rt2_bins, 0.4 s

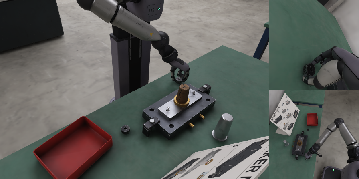R 446 -85 17, 0 0 -100, 69 72 0, 17, tips 13 19 104, 13 59 105, 6 38 52, -9 36 47. Base. Camera 923 -603 515, -66 40 -64, 52 86 1

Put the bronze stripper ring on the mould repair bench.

0 128 128 164 139 134 119 109 128 114 128 128 143 128 128 126 135 129 126 133 128 128 128
